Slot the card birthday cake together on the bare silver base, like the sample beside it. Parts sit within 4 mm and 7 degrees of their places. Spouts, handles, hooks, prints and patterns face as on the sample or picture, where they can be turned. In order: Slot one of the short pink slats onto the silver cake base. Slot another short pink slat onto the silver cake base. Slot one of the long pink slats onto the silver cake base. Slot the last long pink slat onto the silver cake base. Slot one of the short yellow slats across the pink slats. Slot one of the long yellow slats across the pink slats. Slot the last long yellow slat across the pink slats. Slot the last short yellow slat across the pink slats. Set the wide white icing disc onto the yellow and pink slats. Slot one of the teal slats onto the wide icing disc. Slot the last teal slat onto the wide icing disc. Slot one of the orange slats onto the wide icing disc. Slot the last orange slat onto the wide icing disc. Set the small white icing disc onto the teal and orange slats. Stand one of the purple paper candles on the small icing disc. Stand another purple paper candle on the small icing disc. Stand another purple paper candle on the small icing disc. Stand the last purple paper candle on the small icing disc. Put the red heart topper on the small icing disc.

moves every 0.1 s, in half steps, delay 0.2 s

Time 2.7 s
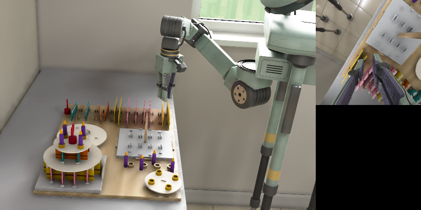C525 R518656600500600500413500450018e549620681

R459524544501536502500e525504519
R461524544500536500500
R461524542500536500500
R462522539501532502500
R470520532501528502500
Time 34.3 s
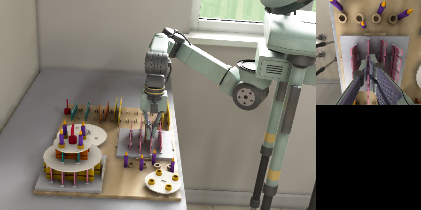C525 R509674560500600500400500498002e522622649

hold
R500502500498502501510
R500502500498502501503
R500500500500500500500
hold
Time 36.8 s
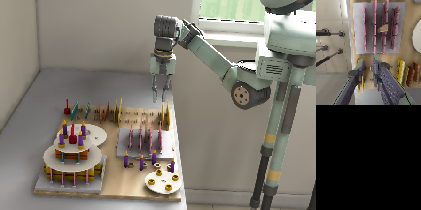C525 R515655593500600499400500500018e542621675

R517542589502502499500e587512563
R514538579e579512551
R513528561e558518537
R508520539e543506522
R502510518e524494509
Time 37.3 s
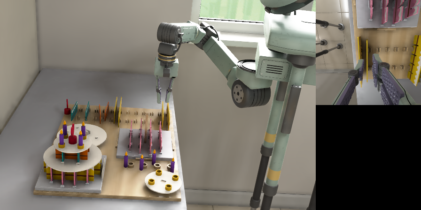C525 R520665615500600500400500500018e563626692

Re509492501
hold
hold
R500514500500500500493
R499530498
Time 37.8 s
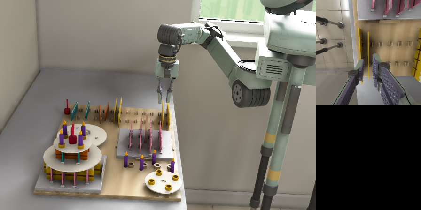C525 R520667618500600500400500500018e566625693

R497538499
R500536500
R500526500
R500516500
hold
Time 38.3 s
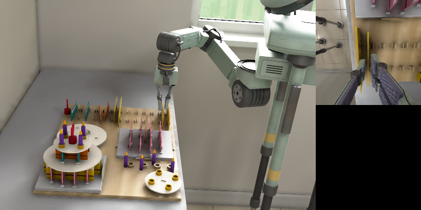C525 R520675618500600500400500500011e566629694

hold
R500500500500500500489
hold
hold
hold
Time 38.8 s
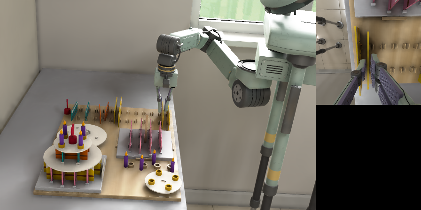C525 R520676618500600500400500500008e566630694

hold
hold
hold
hold
R500478500
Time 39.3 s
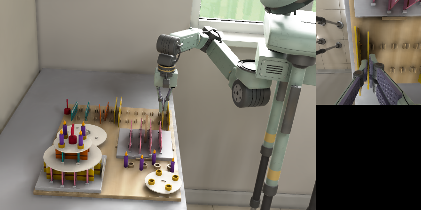C525 R520676618500600500400500500002e566630694

R499454496500504500500
R494444487500514500500
R491448478500526500500
R489458472500534500500
R489470470500536500500
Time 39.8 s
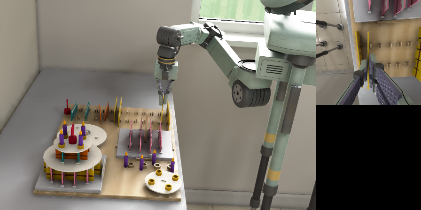C525 R519665615500600500401500511002e564622691

R487478471500538500500
R487484471498538501500e479480479
R487486471498536501500e469496482
R487490471500536500500e473492479
R487490471500536500500e472492477
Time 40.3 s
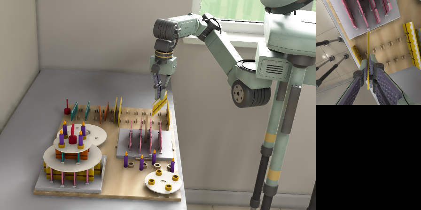C525 R515659607500600500410500544002e559614684

R489490470500536500500e469500480
R487492471498536501500e474494479
R486494469498538501500e474494477
R487492471501536502500e470500478
R489492470501536502500e464508478
